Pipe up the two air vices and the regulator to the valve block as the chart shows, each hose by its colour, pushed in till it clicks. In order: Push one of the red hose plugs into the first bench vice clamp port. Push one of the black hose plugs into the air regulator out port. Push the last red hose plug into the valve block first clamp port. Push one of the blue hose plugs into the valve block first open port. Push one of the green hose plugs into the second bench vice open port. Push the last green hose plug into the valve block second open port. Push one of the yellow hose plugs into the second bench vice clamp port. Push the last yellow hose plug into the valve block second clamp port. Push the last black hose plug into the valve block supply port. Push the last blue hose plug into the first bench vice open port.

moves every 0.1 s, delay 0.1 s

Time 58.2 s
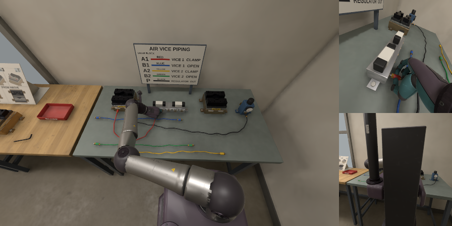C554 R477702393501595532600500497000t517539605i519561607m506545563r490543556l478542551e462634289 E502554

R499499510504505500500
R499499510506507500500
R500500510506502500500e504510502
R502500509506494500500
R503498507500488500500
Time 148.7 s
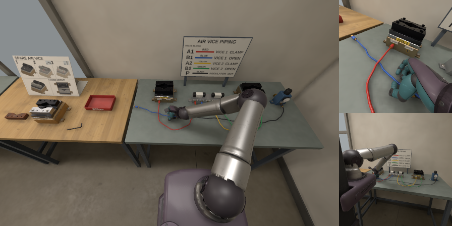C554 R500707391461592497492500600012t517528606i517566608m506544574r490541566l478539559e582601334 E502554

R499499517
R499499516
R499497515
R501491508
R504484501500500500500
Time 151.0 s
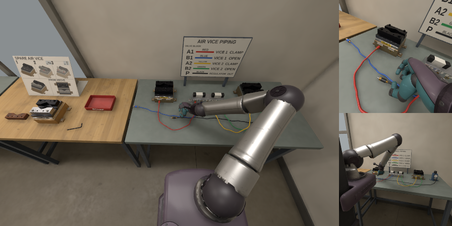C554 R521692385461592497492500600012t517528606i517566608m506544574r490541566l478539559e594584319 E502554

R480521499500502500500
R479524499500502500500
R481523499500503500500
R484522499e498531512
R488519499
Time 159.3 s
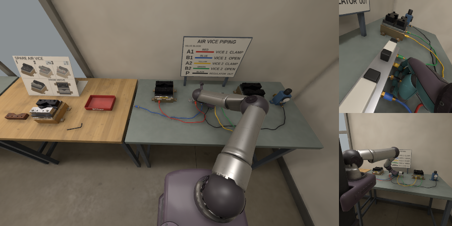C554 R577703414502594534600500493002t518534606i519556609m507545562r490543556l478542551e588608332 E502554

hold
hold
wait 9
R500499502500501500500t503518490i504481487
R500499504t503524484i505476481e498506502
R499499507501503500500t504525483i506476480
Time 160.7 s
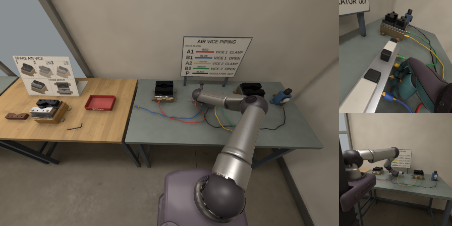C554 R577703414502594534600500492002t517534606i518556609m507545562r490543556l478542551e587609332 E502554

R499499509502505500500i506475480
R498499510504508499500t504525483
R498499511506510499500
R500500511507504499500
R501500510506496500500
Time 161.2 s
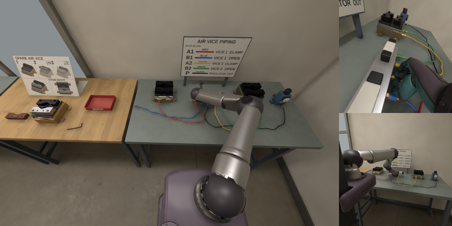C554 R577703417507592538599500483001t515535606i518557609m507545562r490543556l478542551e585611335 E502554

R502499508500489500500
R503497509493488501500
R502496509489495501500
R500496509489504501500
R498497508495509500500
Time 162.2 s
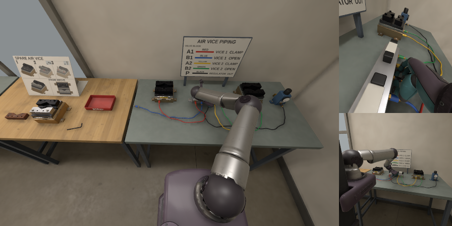C554 R577702417504594534599500486001t514535606i518557609m507545562r490543556l478542551e585610334 E502554

hold
hold
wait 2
Rt504520488i505479486
R500499500t501507496i501492496
Rt500499500i500501500
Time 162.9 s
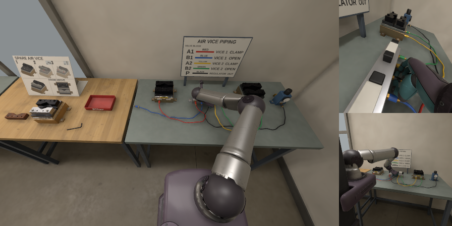C554 R577702416503594535599500490001t515535606i518557609m507545562r490543556l478542551e586609333 E502554

R500498500t500496500i500503500
R500492498501498500500t500495500i500504499
R500483496503496500500
R500472491504493500500i500502500
R499464487504490500500t501501500i500502500m500499504r500498502l500499502e520470482
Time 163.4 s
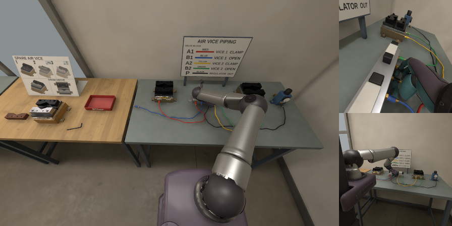C554 R577698415502593537600500493008t515530606i518561609m507545562r490543556l478542551e588605331 E502554

R493462482503485500500t502502500m500499506r500499504l500499503e522467478
R483465481502481500500m500500507
R465473483501479500500i499500499m500500506r500499506l501499505
R449481487500478500500i500499499m500500505
R437488491500479500500m500499504r500499505e488489505
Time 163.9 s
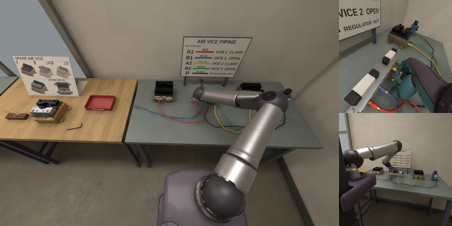C554 R570687410494592539599500515007t517532606i518562608m507544571r490541562l478540556e594595325 E502554

R431492494500479500500m500500502r500500502l500500502e484495510
R430495496500480500500m500500502r500500502e481499513
R429497497500481500500e476501516
R429498498500482500500l501499501e474502517
R429499497500482500500e471504518
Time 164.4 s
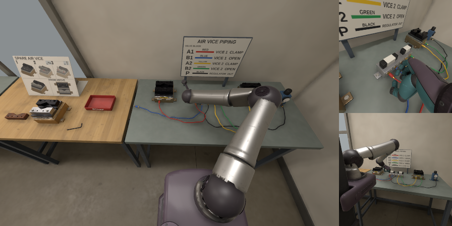C554 R540684408483592535590500544006t517532606i518562608m507544574r490540566l478540559e585592330 E502554

R429499498500483500500e470506518
R430500498500483500500
R430501499500483500500
R429501499500483501500
R429501500500483501500e464511516
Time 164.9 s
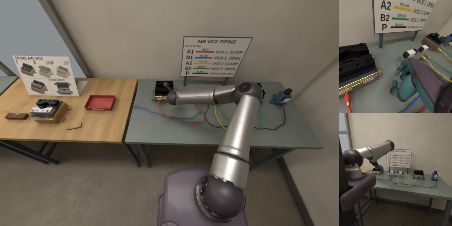C554 R511684408475592530577500564006t517532606i518562608m507544574r490540566l479539560e572594337 E502554

R429501500501483501500e463512515
R430502500501483500500e462513514
R430503499500484500500e459514513
R430503500500484500500e459514511
R430503499500484500500e458514509
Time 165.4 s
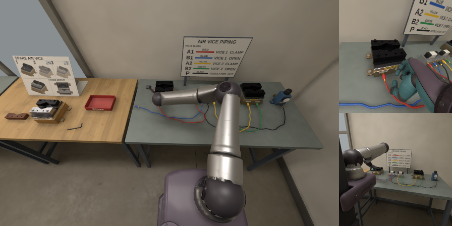C554 R483686408469592523561500579006t517532606i518562608m507544574r490540566l479539560e557599342 E502554

R431505499501483501500e458517508
R433505500501484501500
R439507500501485501500
R447508500500487500500
R458511499500490500500
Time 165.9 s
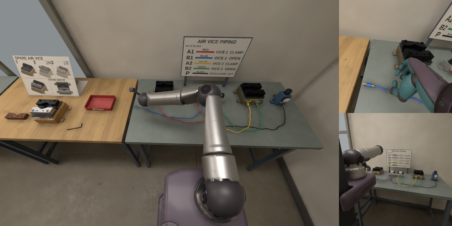C554 R457688408465592516542500591006t517532606i518562608m507544574r490540566l479539560e541605345 E502554

R469513499500493500500
R481510499
hold
R497501499501499501500
hold
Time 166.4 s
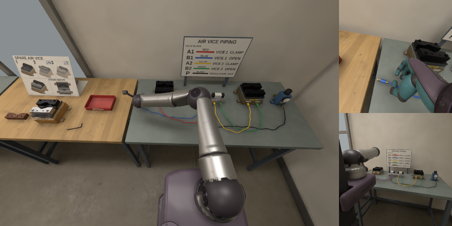C554 R448692408464592514536500593006t517532606i518562608m507544574r490540566l479539560e535609345 E502554

hold
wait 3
R502498499
hold
hold
hold
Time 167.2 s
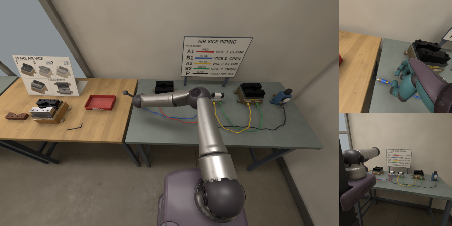C554 R448692408463592514536500593006t517532606i518562608m507544574r490540566l479539560e535609345 E502554

hold
R496505501500499500500t500496500i499504500
R491511503500497500500
R486519505500496500500
R484523505500496500500
R485524505500496500500
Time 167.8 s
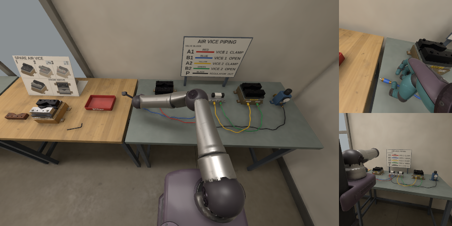C554 R445696410463592513533500594011t517528606i517566608m507544575r490540566l479539560e533611345 E502554

R486523504500497500500e484523497
R490521503e488522497
R493519502500498500500
R496515501
R497512500
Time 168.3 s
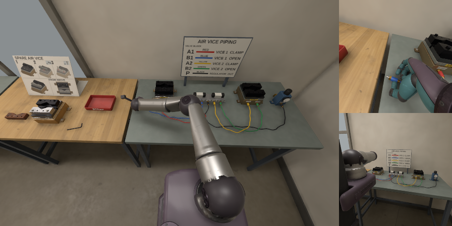C554 R440705411463592511530500595012t517528606i517566608m507544575r490540566l479539560e527620344 E502554

hold
R500503499
hold
hold
Rt500505500i500495500
hold
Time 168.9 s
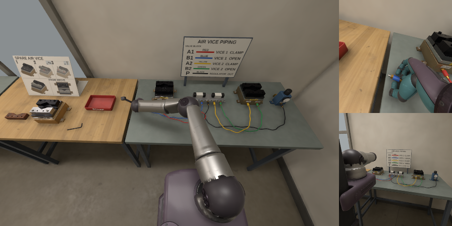C554 R440708412463592511529500596011t517529606i517565608m507544575r490540566l479539560e525622343 E502554

Ri500495500
Ri500495500
Rt500501500i501495500
Ri500497500
Rt501503498i501496497m500500499r500500499l500500499
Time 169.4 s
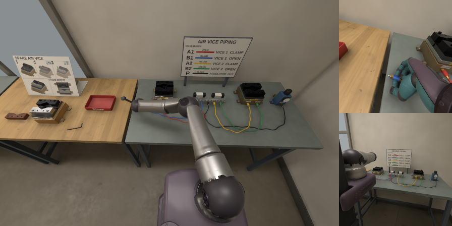C554 R440708412463592511529500596004t517532607i518558608m507544575r490540566l479539560e525622343 E502554

Rt501509495i502491494m500500497r500500497l500500497
R501498499t501512494i502489493
R502492499501502501500t501506497i501494497m500500497r500500497l501500497
R504484497501503501500t501506498i501494498m500500497r500500497l501501497
R509475494500507500500m500500497r500500497
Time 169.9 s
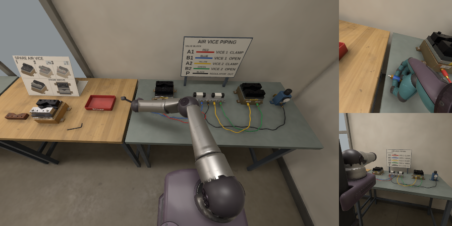C554 R440706411463592512531500595002t518534606i518557607m507544571r490540562l479539556e526621344 E502554

R514469490500510500500m500500497r500500497l500500498
R521467484500515500500m500500497r500500497l500500498
R528468480500518500500i501492496m500500497l500500498
R534470476500521500500t501508496i502491495m500500497r500501498l500501498
R538472474500523500500t501510495i502490494m500500497
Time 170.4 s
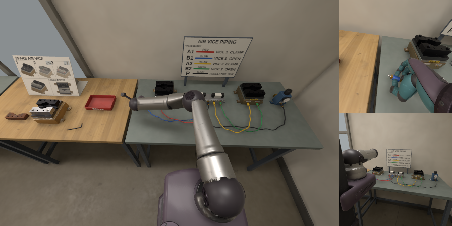C554 R448694406465592519549500587002t518534606i518557608m507544566r491540558l479540552e531611344 E502554

R541475473500524500500t501511494i502489493r499501498l500501499
R542478475500525499500t501513493i502487492m500501498r499501499l500501499e517483499
R543482478499525499500t501514493i503486492
R543485482499525499500r500502499l500501499
R544489487499525500500
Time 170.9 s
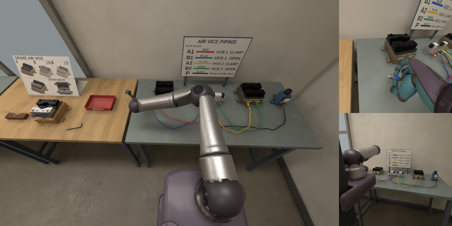C554 R465686397474592529575500566001t517534606i519557608m507545563r490542557l478541551e538603344 E502554

R545491492500525500500
R546495498500525500500
R547499503500525500500
R547504508499525499500e513507501
R547508513499525499500t502510495i502490495e511513502
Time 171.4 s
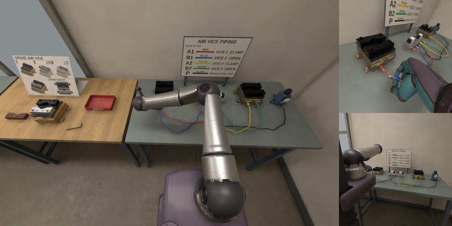C554 R483684397485592537593500537001t517534606i519557608m507545563r490543556l478542551e543602344 E502554

R544515515500525500500t501505497i501494497m500500499r500501499
R540521516500524500500
R533528515500522500500
R526533514500519499500
R517534511500515499500
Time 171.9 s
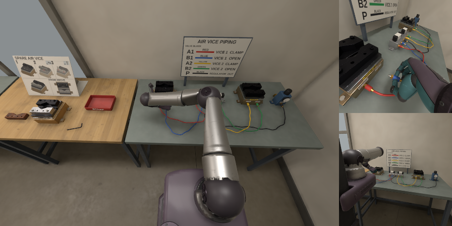C554 R497692403496592539600501509002t518534606i518557608m507545562r490544555l478542550e545608345 E502554

R511531507500511500500
R506521504
hold
hold
hold
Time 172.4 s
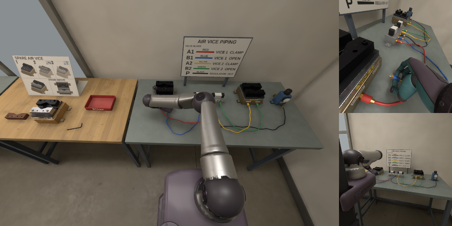C554 R501702406501592539600500497002t518534606i518557608m507545562r490544555l478542550e541617345 E502554

hold
R501501506498502500500
R501502513495503500500
R501502520
R501501522
R501500520
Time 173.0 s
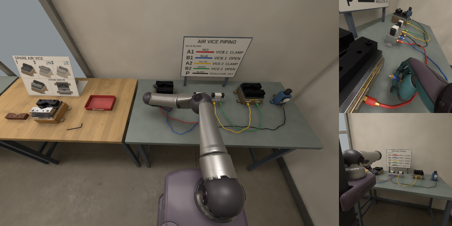C554 R501703409502593535600500494002t518534606i518557608m507545562r490544555l478542550e538619345 E502554

R501498516
R502498512500501500500
R501499509
hold
R501499503i502492495m500500501
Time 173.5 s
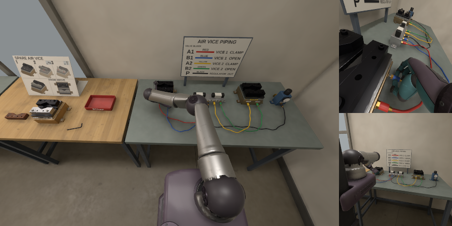C554 R501703416503594534600500493002t518534606i518558608m507545562r490544555l478542550e533621345 E502554

Rt501507497i502490494
Rt501509496i502489493
Rt502510495i502488493
Rt502512494i503487492
Rt503516492i504483489
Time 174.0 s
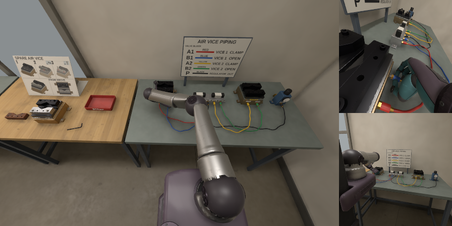C554 R501703417503594534600500493001t517535605i518557608m507545563r490544555l478542550e533621345 E502554

R501498502501501500500t504522487i505478484r500499501l500500501
R500498504t504523486i506478483
R500498507502501500500t504524485i506476482
R501498510502502500500r499500499
R500499511504506500500
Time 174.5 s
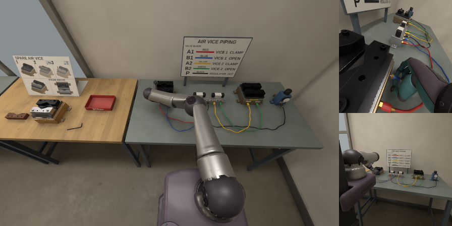C554 R501703418503594535600500491000t517536605i518557608m507545563r490543556l478542551e532622345 E502554

R499499511505508500500
R501499510507503500500
R502499508506495500500
R504498508500489500500
R504496509494488500500
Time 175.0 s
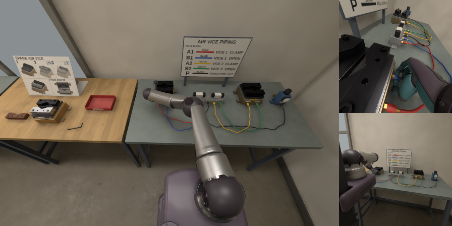C554 R501703420504591541599500489000t515536605i518558608m507545563r489543556l478542551e530623345 E502554

R502495509489495501500
R500495509489504501500
R499496508495509500500
R499498507502510500500
R499499504505504500500
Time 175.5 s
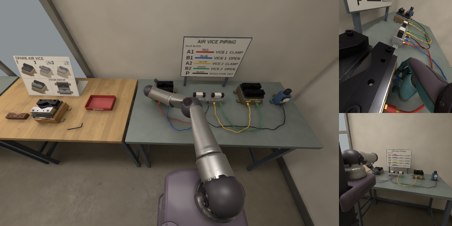C554 R501703420503595531599500489000t514537605i518558608m507545563r489543556l478542551e528624345 E502554

R501499501504498500500
R501499499502495500500
R501499497
R501499497
hold
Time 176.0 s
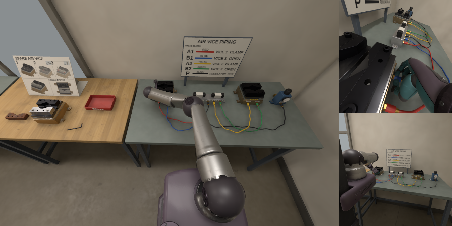C554 R501703419503594535600500491000t515536605i518558608m507545563r489543556l478542551e531623345 E502554

R501499499500499500500
Rt505523484
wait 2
Rt503513493i503486492
Rt501500500i500499500
Rt500498500i500502500
Rt500496501i499504500
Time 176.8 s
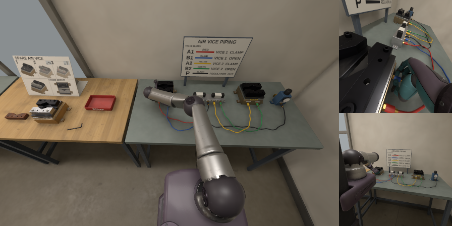C554 R501703419503594535600500491002t515535606i518559609m507545563r489543556l478542551e531622345 E502554

Rt500492500i499507499m500499503r500499502l500500501
Rt501492501i499507499m500499506r501497503l501498505
Rt502496500i500504499r501498506l500499503
Rt502500500i500501500m500500506r500499504l501498505
Ri500499500m499500506l501499504
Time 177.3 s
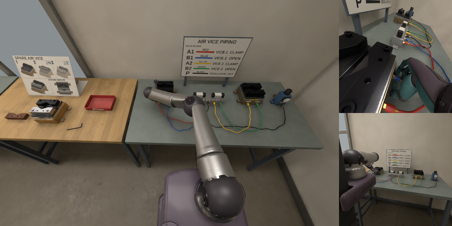C554 R501703419503594535600500492013t516527606i517566607m507544568r490540560l478540555e531622344 E502554

Rr500501504
R501494499501500500500
R501487497502500500500m500500501r500500502l500500502
R501478494503500500500r500500502l500500501
R501470490504500500500
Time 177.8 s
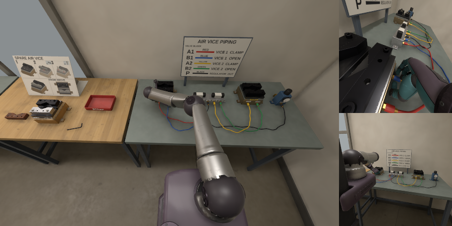C554 R501701418503593536600500492012t517528606i517566608m506543574r490541565l479539559e533620345 E502554

R501463484r500500501
R502457477502499500500e523470501
R504454468e529467499
R507454459501498500500
R511455454
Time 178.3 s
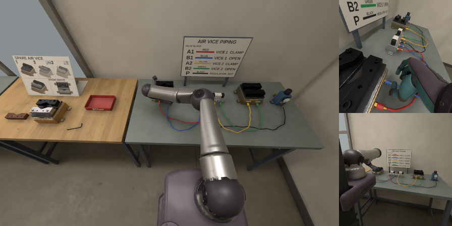C554 R502686411503592539600500492012t517528606i517566608m506543574r490541566l479539560e543607345 E502554

R512457452500498500500e530457491
R513461454e525454488
R512466457499498500500e519456487
R511471462e513458486
R510476468e509463486
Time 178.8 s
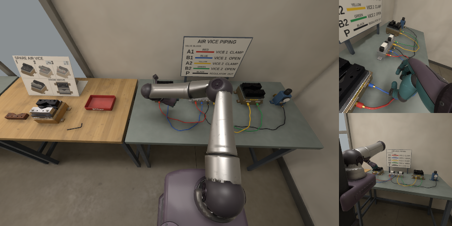C554 R505671395501592540600501495012t517528606i517566608m506543574r490541566l479539560e552593342 E502554

R508483476
R505490486
hold
hold
R501499498500499500500
